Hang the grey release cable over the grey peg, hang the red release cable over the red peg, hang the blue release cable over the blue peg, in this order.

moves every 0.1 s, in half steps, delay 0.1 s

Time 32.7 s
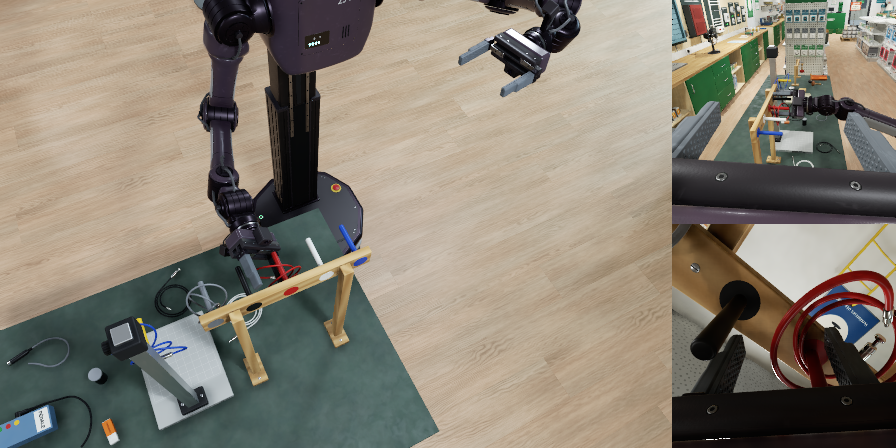C559 R478737353544500410564571531070e432757488 L581670440418507444445512582110e622699550

R476498548
R466498568
R461498579
R459498581
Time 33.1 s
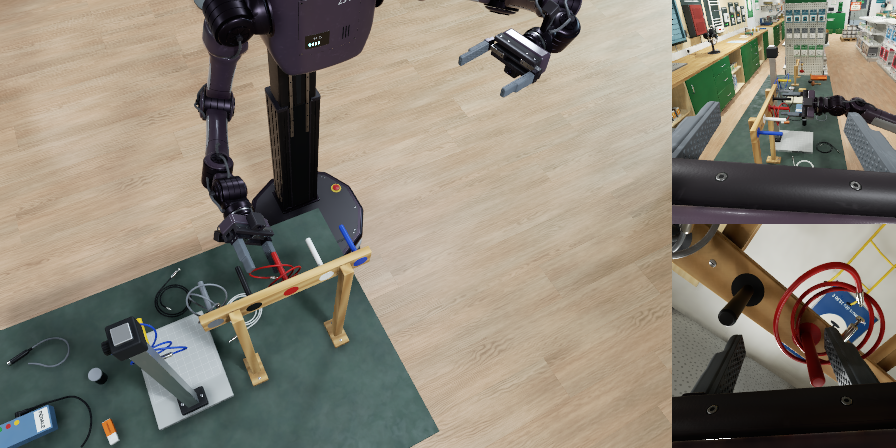C559 R472737364544500410563571531070e429757497 L581670440418507444445512582110e622699550

R456498575
R437500555
R419498532498500504500
R406498496496500506500
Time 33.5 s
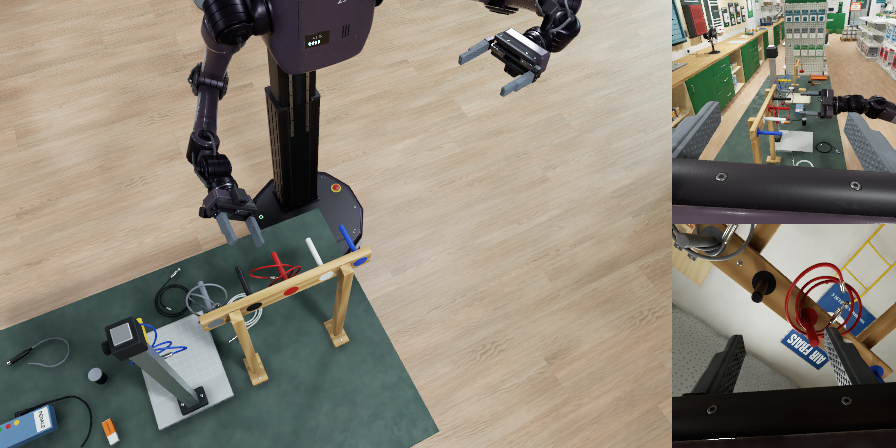C559 R461737379544500410563571531070e423753514 L581670441418507444445512582110e622699550

R400498468495500508500
R397496454495500508500
R398494452495500508500
R399496456497500508500
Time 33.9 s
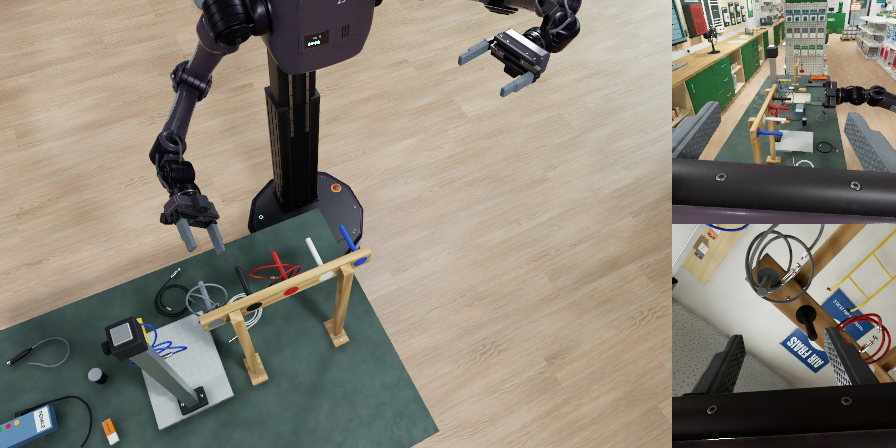C559 R437736370544500410558576528070e410748507 L581670440418507444445512582110e622699550

R401496458497500508500
R399494458495502508500
R401496456495502508500
R404496450497500510500
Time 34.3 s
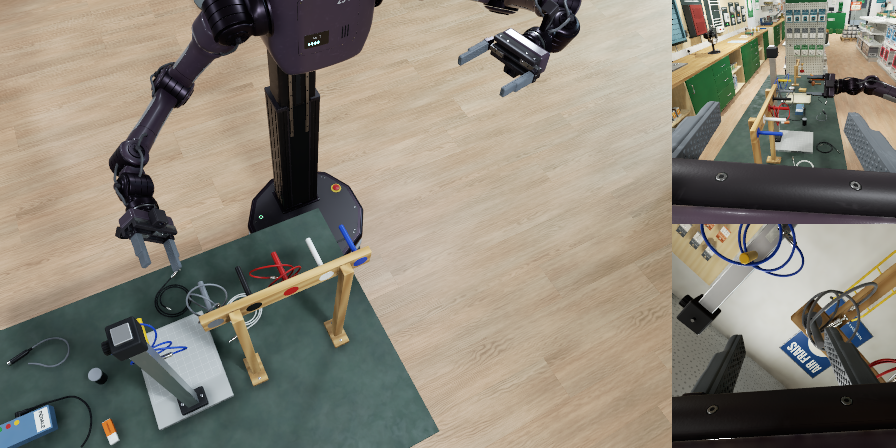C559 R415736360544500410554580526070e400742497 L581670440418507444445512582110e622699550

R412496443495500510500
R440496425495502510500
R473498414495502510500
R500496424497502510500
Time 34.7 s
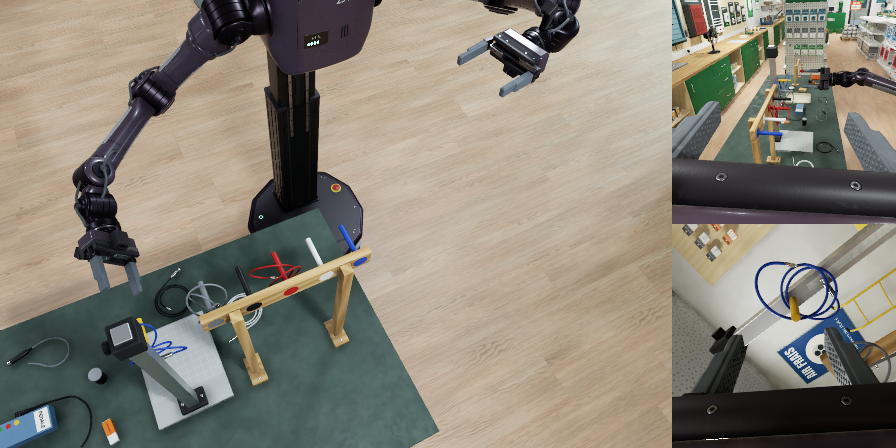C559 R402735343544499410548585523070e393733480 L580670440418507444445512582110e622699550

R514498447500500506500
R514496475
hold
hold
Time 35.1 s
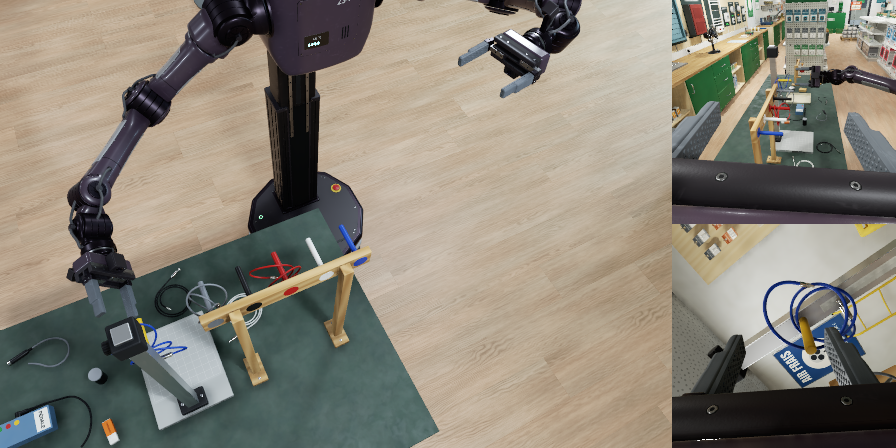C559 R404735335544500410545586522070e394731472 L580670440418507444445512582110e622699550

hold
hold
hold
R504500502
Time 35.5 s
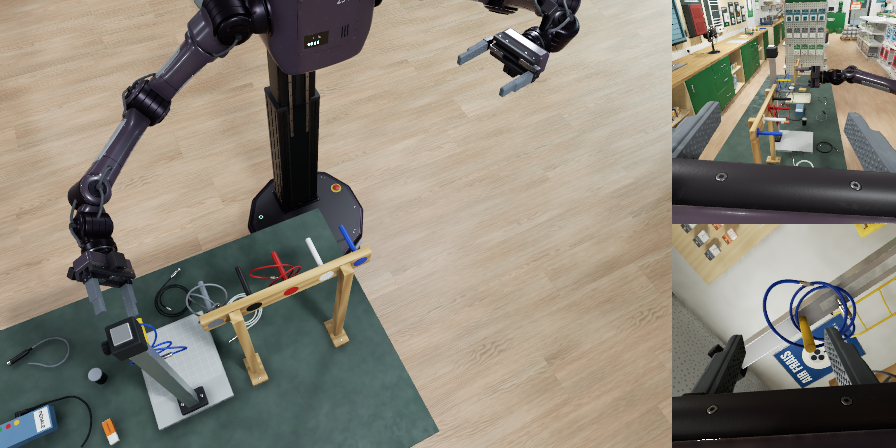C559 R403735336544500410546586522070e394731473 L580670440418507444445512582110e622699550

R506498502
hold
hold
R502498504
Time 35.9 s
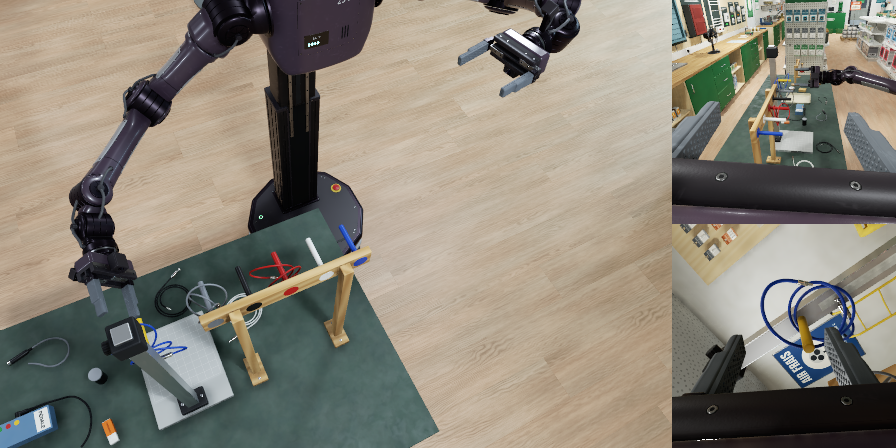C559 R404735335544500410546586522070e394731472 L580670440418507444445512582110e622699550

hold
R504498498498500502500
R512496481
R517494463
R522496452
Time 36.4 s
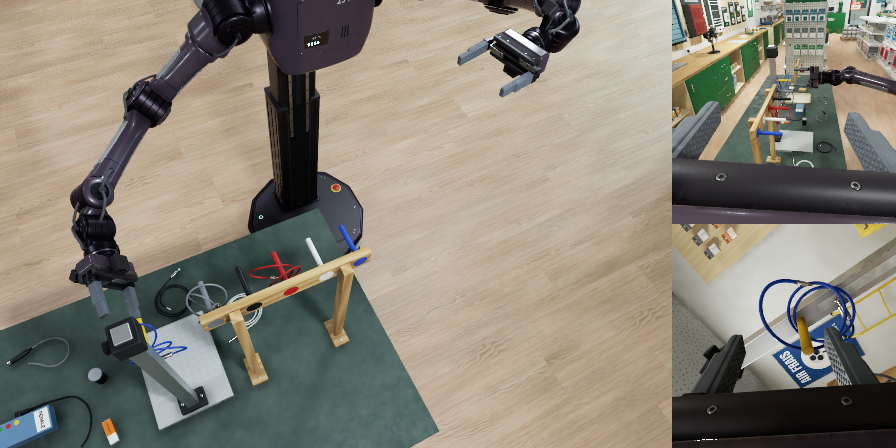C559 R405735333544500410545587522070e395731471 L580670440418507444445512582110e622699550

R526498446
R528498448
R524496454
R517496469500502500500
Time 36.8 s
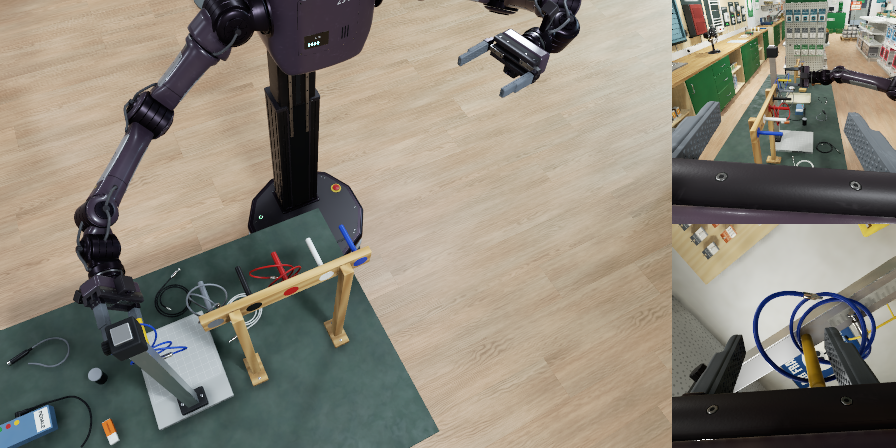C559 R411735321544500410545587522070e399728459 L580670440418507444445512582110e622699550

R512494481
R511496489
R509496491
hold
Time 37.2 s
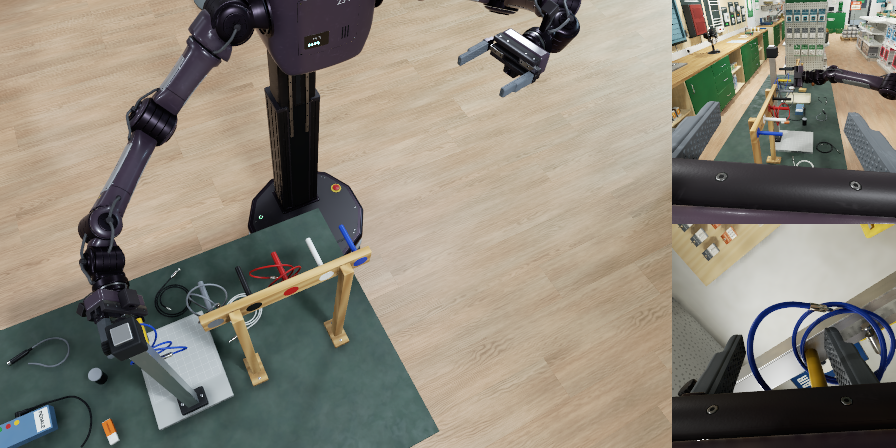C559 R414735315543500410545587521070e402725452 L580670440418507444445512582110e622699551

hold
hold
hold
hold
hold
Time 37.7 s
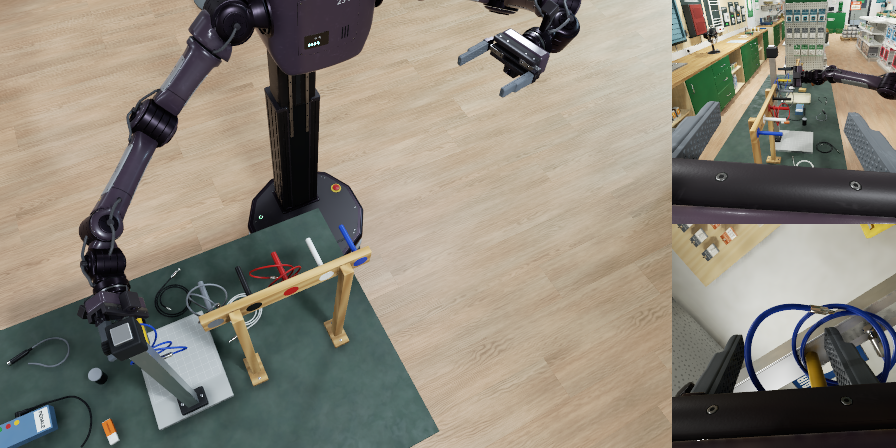C559 R414735314543500410545587521070e403725452 L580670440418507444445512582110e622699551

R500496506
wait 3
R502498504500500500460
R502498504500500500460
R502496504500500500460
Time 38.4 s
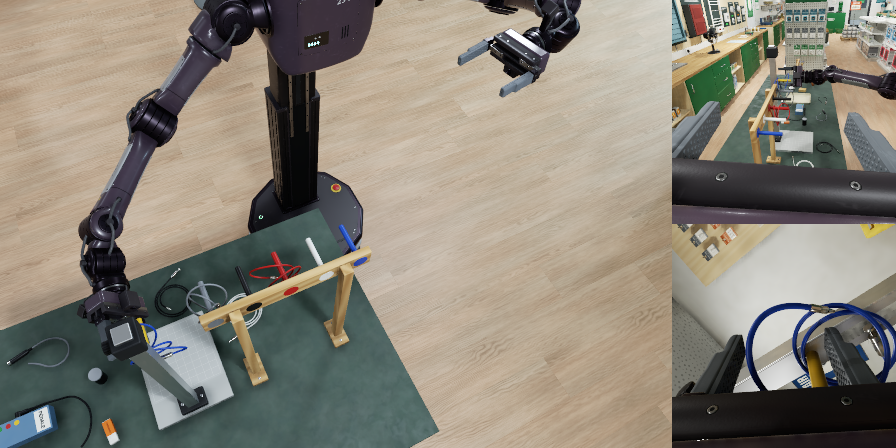C559 R414735314543500410545587522070e402725452 L580670440418507444445512582110e622699551

hold
R500496506500500500460
R500498506500500500460
R502498504500500500490
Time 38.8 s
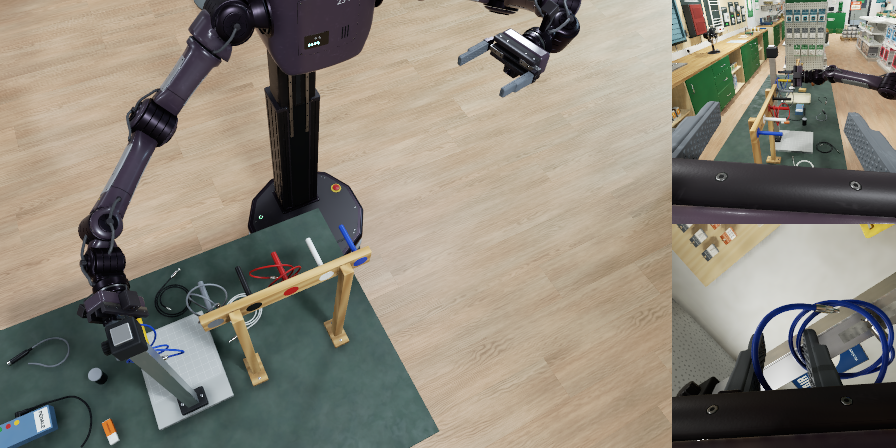C559 R414735315543500410545587522030e402725452 L580670440418507444445512582110e622699551

R502498504500500500490
R502498504500500500490
R500498504498500500490
R500496504498500500490
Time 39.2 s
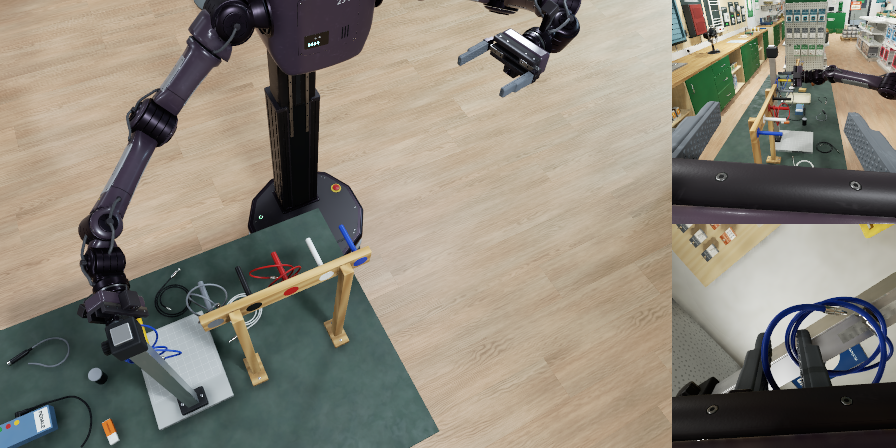C559 R414735315543500410545587521018e402725452 L580670440418507444445512582110e622699551

R502496504500500500491
R502496504500500500494
hold
hold
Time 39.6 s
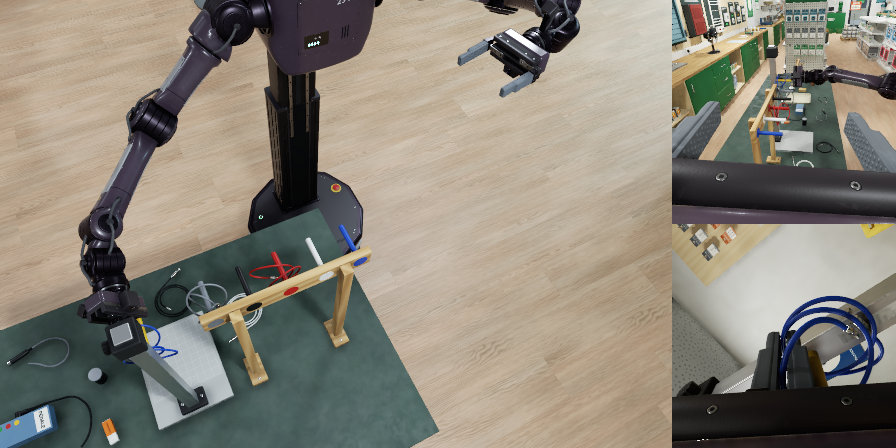C559 R414735315543500410545587521005e402725452 L580670440418507444445512582110e622699551

hold
hold
hold
hold
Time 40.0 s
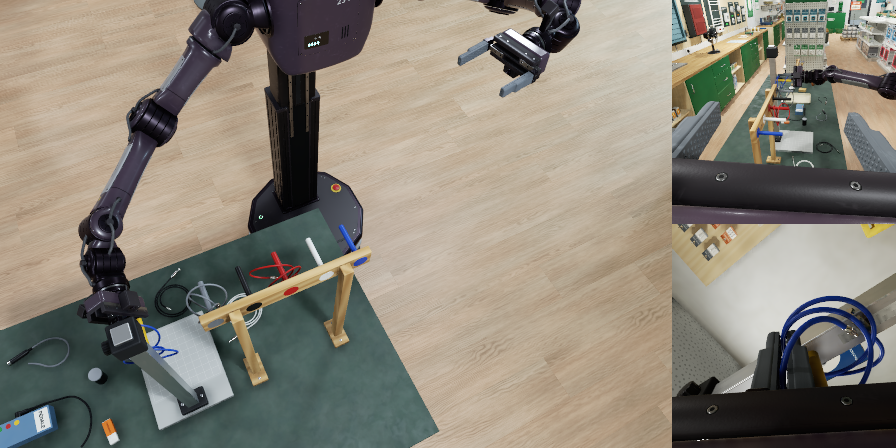C559 R414735315543500410545587521005e402725452 L580670440418507444445512582110e622699551

hold
hold
hold
hold
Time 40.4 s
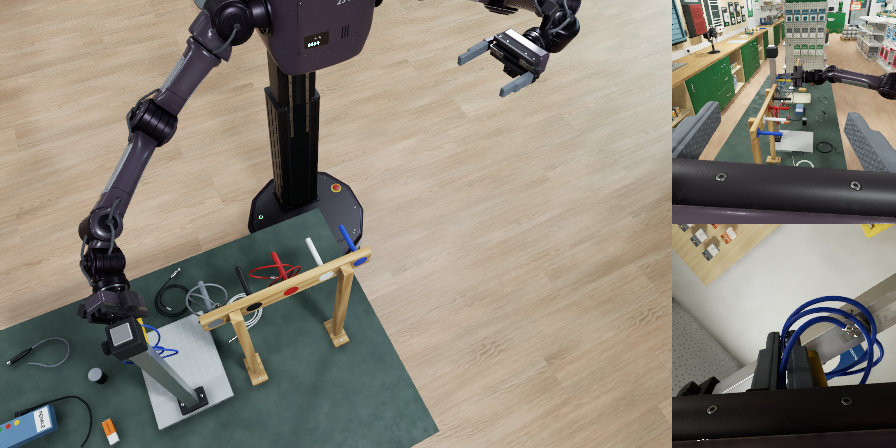C559 R414735315543500410545587521005e402725452 L580670440418507444445512582110e622699551

hold
hold
hold
hold
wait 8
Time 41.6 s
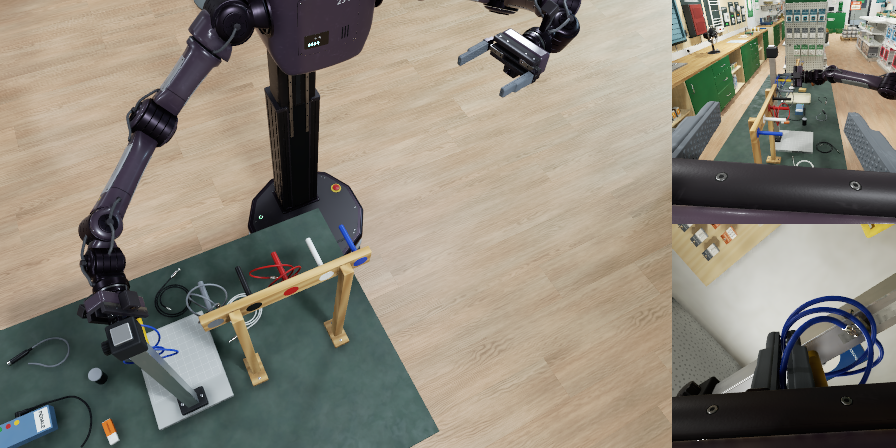C559 R414735315543500410545587521005e402725452 L580670440418507444445512582110e622699551

hold
hold
hold
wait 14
R504488522
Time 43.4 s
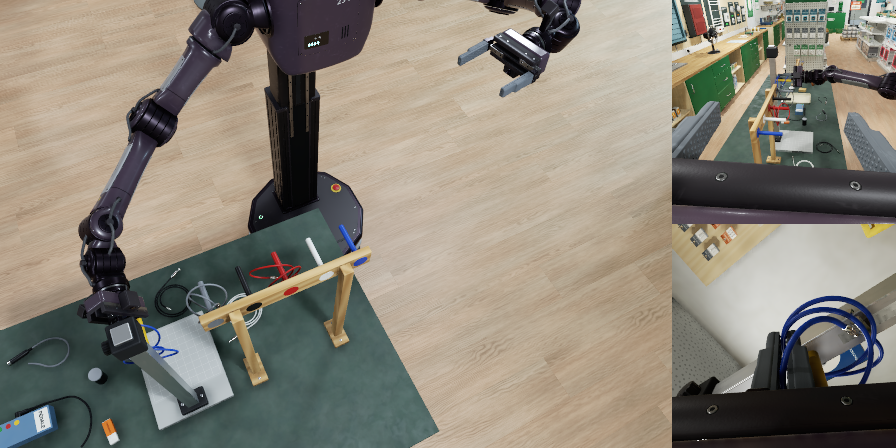C559 R414735315543500410545587521005e402725452 L580670440418507444445512582110e622699551

R502480544
R487484565502500498500e479526557
R470490576502500496500
R461496581500500494500
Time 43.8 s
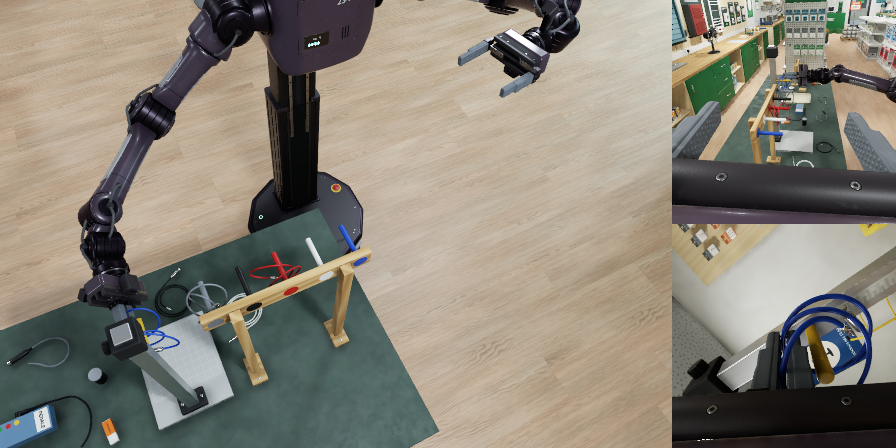C559 R411732327543500410546586522005e397730465 L580670440418507444445512582110e622699551

R461500583500500494500
R463500581502500494500
R469500582502498494500
R489500585503498492500
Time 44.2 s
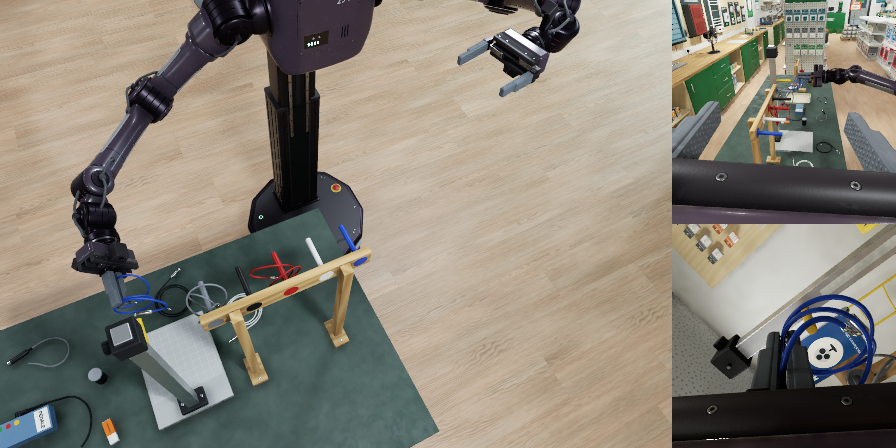C559 R403733344543500410550583524005e394734481 L580670440418507444445512582110e622699550

R517500586503500492500
R554500575500500494500
R583500561500498496500
R598500552500498496500
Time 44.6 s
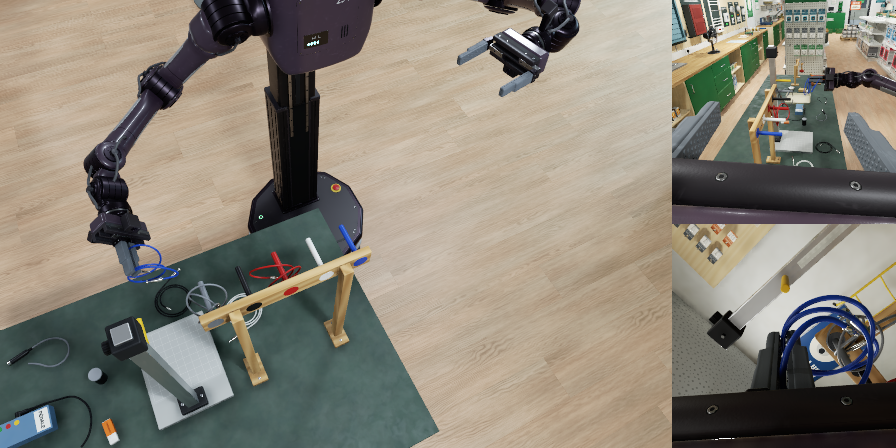C559 R412733360543500410553581526005e399741497 L580670440418507444445512582110e622699550

R602500548500500494500
R600500548502500494500
R598498550e547526542
R598500550500498496500
